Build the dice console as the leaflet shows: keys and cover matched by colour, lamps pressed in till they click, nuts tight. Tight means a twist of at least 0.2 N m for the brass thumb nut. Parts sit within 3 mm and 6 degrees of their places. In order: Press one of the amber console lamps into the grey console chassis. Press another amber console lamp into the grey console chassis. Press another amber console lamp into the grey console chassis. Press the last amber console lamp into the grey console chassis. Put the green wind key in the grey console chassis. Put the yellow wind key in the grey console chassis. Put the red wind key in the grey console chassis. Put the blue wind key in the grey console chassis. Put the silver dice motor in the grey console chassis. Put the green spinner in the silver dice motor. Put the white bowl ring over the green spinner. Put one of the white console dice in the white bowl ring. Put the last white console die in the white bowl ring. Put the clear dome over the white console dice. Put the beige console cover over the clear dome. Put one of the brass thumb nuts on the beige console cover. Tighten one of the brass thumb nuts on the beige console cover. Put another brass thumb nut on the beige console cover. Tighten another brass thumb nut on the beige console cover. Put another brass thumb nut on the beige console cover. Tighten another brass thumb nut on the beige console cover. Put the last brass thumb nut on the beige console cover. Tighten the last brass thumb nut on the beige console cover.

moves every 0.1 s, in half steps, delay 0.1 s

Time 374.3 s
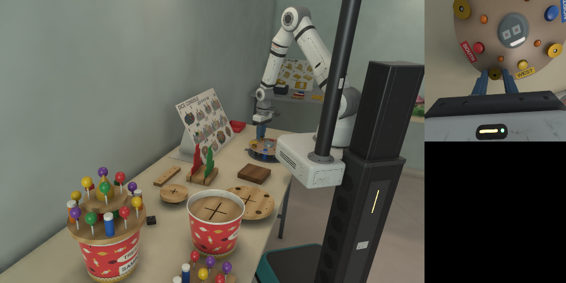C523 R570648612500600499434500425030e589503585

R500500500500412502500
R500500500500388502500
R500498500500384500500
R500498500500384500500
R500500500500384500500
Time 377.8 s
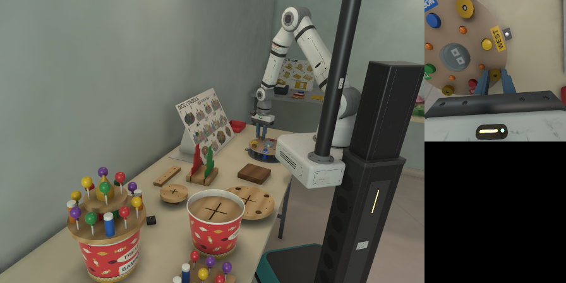C523 R570648612500600500430500571024e589502585

R500498500500616500500
R500498500500614498500
R500498500500614498500
R500498500500616500500
R500498500502616500500
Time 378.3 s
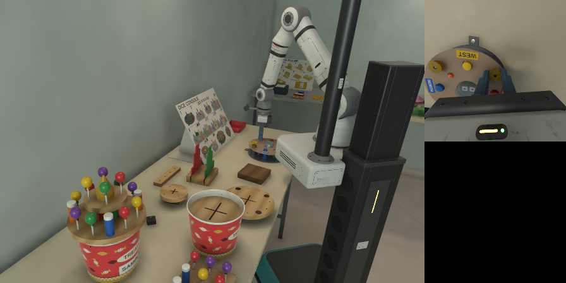C523 R570648612500600500527500596024e589502584

R500498500502616500500
R500498500500616500500
R500498500500616500500
R500498500500614500500
R500498500500616498500
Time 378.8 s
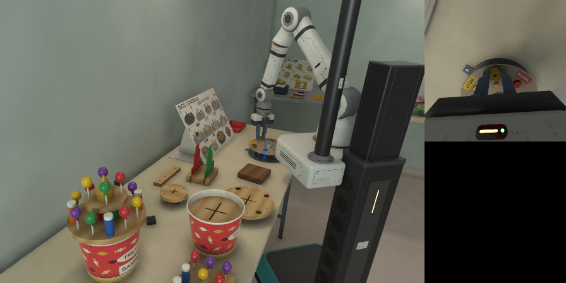C523 R570648612500600500597500524024e589503584

R500498500500616498500
R500498500500616500500
R500498500500614500500
R500498500500614498500
R498498500500616498500
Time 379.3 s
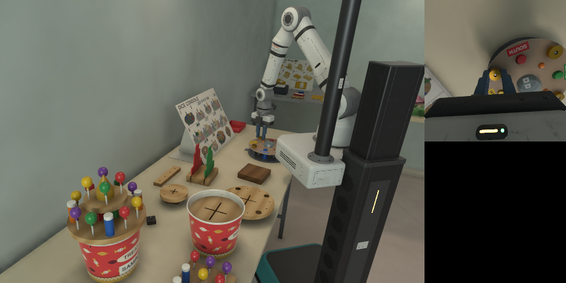C523 R570648612501600500569499428024e589503585

R498498500500616498500
R498498500500616500500
R498498500502616500500
R498498500502616500500
R498498500500606500500
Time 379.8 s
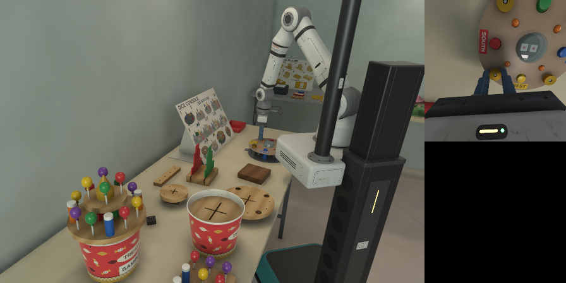C523 R570648612501600499471500404024e589503585

R498498500500568500500
R498498500500526500500
hold
hold
R498498500500500500510
R498498500500500500506
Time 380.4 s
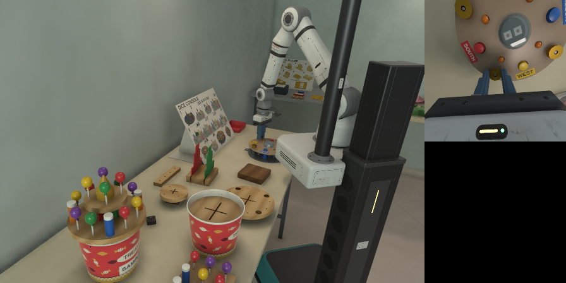C523 R570648612500600499435499424024e589503585

hold
hold
R500500500500490500500
R502500500500452500500
R502498500500410500500
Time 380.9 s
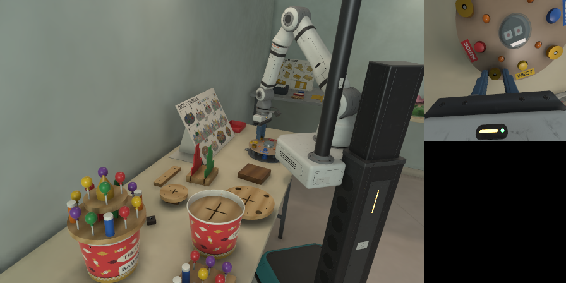C523 R570648612500600499440500420030e589503585

R500498498500388500500
R500500498500384502500
R500500500500384502500
R502500500500386500500
R500500500500384500500
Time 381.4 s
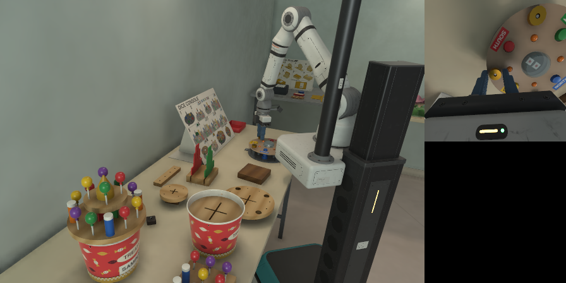C523 R570648612500600500536500407030e589502585

R500500500500384500500
R500500500500384500500
R500498500500384500500
R500498500498384500500
R500500500498384500500
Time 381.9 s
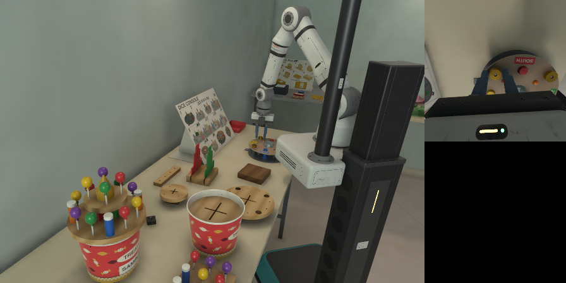C523 R570648612501600501599499485030e589502584

R500500500500384500500
R500500500500384500500
R500500500500386500500
R500500500500386500500
R500500500500384500500
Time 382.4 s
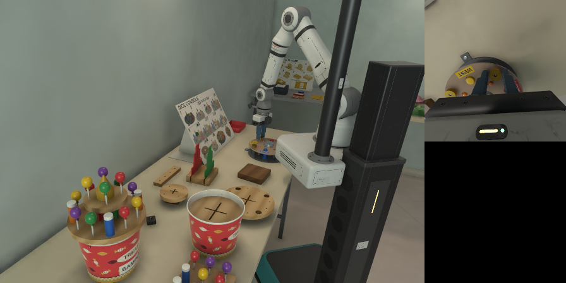C523 R570648612500600501562499579030e589502584

R500498500500384500500
R500500500500384500500
R500500500498384500500
R500500498498384500500
R500498500500384502500
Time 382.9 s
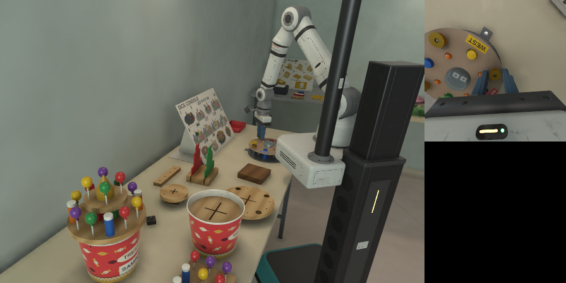C523 R570648612500600500462500592030e589502584

R500498500500384502500
R500500500500384500500
R500500500500384500500
R500500498500392500470
R500500500500432500500
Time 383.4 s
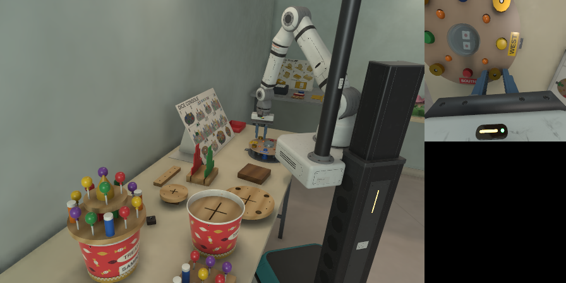C523 R570648612500600500401500513030e589502585

R500500500500474500500
hold
R500500500500508502500
R500500500500548500500
R500500500500590500500
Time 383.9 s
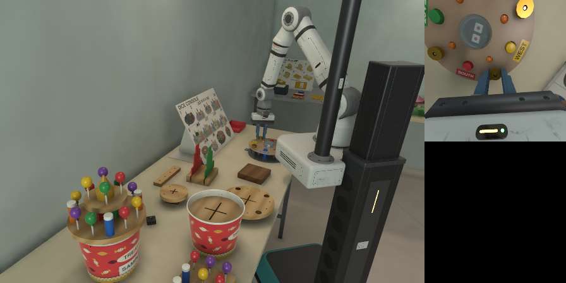C523 R570648612500600499400500497024e589502585

R500500500502612500500
R500500502502616500500
R500500500500616500500
R500500500500616500500
R500500500500616500500
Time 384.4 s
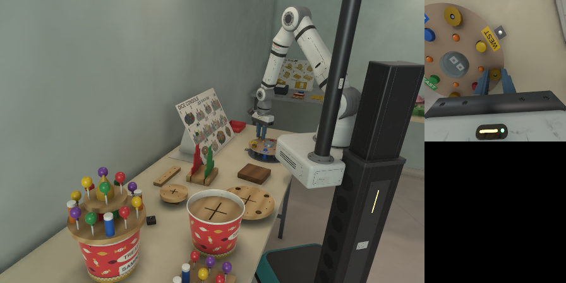C523 R570648612499600500445499583024e589502584

R500500500500616500500
R500500500500616500500
R500500500500616500500
R500498500500616500500
R500498500500616498500
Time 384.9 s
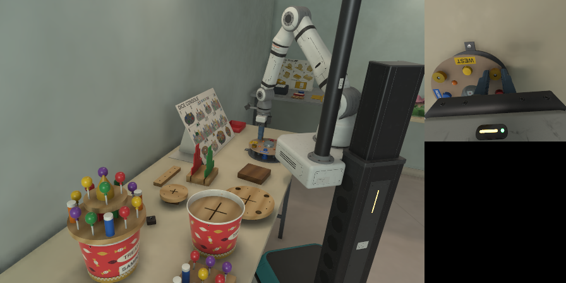C523 R570648612500600501546499589024e589502584

R500498500500616498500
R500498500500618500500
R500498500500618500500
R500498500500616500500
R500498500502616500500
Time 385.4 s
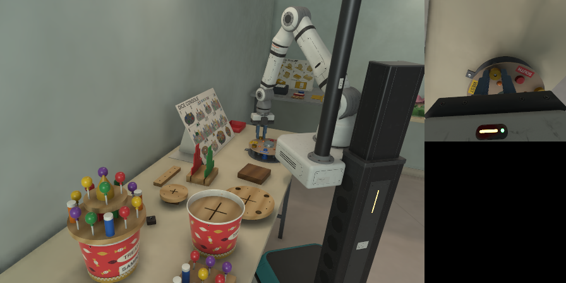C523 R570648612501600500600499503024e589503584

R500498500502616500500
R500498500500616500500
R500498500500616500500
R498498500500616498500
R498498500500616498500
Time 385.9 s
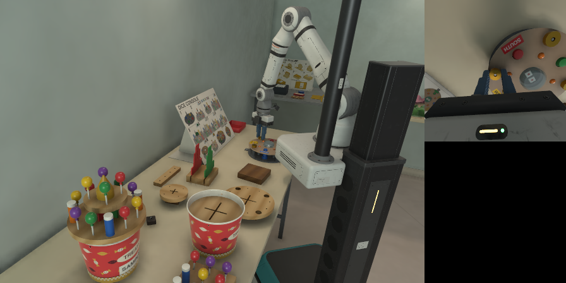C523 R570648612501600500552499415024e589503585

R498498500500616500500
R498498500500616500500
R498498500502616500500
R498498500502608500500
R498498500500570500500
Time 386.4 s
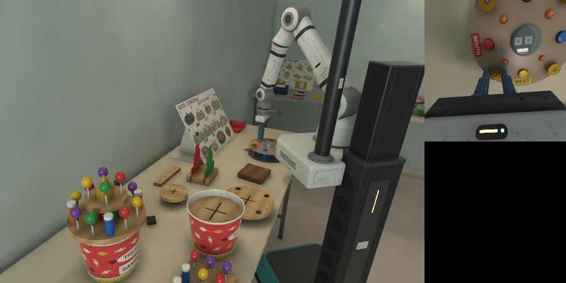C523 R570648612500600499451500413024e589503585

hold
R498498500500504500500
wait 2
R498498500500498500510
R498498500500498500506
hold
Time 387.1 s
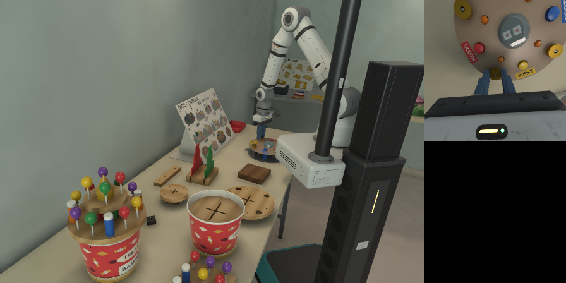C523 R570648612500600499434500425024e589503585

hold
R500500500500492500500
R502500500500452500500
R502500500500410502500
R500498500500388502500
